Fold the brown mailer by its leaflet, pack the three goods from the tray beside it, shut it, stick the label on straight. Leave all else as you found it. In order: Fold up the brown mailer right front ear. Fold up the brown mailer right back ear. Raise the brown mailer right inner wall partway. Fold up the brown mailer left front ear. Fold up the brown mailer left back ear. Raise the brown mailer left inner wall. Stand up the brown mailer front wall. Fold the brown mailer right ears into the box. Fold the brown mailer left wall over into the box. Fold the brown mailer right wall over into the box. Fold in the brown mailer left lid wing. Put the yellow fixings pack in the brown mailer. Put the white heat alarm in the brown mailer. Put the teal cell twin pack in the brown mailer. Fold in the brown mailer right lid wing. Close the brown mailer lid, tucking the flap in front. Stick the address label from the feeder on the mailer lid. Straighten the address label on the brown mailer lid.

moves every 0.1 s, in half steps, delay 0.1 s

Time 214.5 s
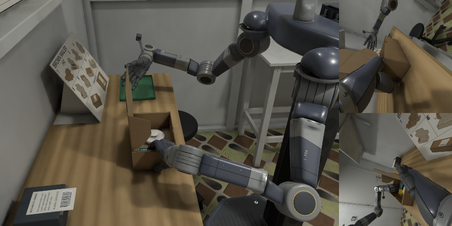C532 R476620525552486416420527446029t555604574i527644597m505654601r483645598l461621588e545644575 L490664436450584521499523403017t514469624i521436625m504436625r487436622l472434609e583648383

hold
R499500480 Lt501496500m500504500r500506500l500506500
R497500445
R505500432e502514486 Lm500504500
R523498447 Lt501494498i500503499m500499500
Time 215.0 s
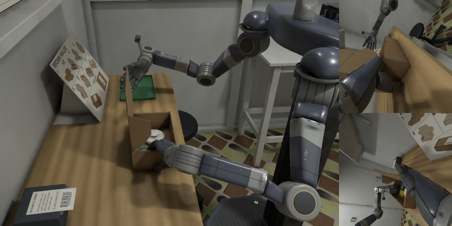C532 R476620517552486416420527446029t555604574i527644597m505654601r483645598l461621588e544645574 L490664436450584521499523403014t514467625i521436625m504440625r487441622l472439609e583648383

R538498469500502500500 Lt502483494i499509497m500502499
R548498484502504500500 Lt504473488i499514495m500504497
R552498491502508500500 Lt504472488i499512496m500506498
R552498489502510500500 Lt504473488i500509497m500505498r501505498l501503499
R551498481504512501500 Li500509497
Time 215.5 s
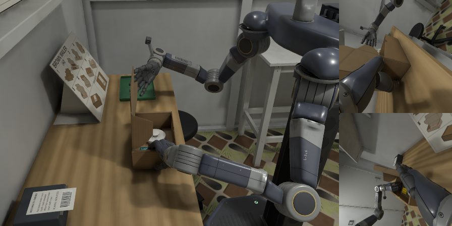C532 R487619511548487413418528451029t555604574i527644597m505654601r483646596l461621588e554652571 L490664436451585520499523403005t514463623i520443623m504442624r487441622l472438610e583648383

R550498472506514501500 Lt504475489
R545498466506514501500e550526474 Lt503478491i500508498m500504499r500504498l500502499
R536496456504514499500r499497503e540522473 Lt503480492i500506498m500503499
R529496451504512499500e530520470 Lt503482493r500503499
R523496449504512501500r499496504e524518469 Lt502484494i499504498m500502499l501501500
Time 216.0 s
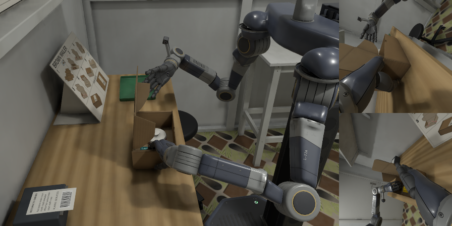C532 R498619502534492406411530465030t555604574i527644597m505654601r483647595l461621588e568660564 L490664436451584521498523403005t514463623i521443624m504442624r487441622l472438609e582648383

R515496446502510500500r499496504e516514474 Lt502486495i499503499
R507498444502508500500m500499502r500497504 Lt502487495m500501499
R497500445502506500500m499498503r500499502
R485500448502506498500m499496505r501501499 Lt502486495
R474500450502506498500r500502498 Lt502484495i500505499m501502500
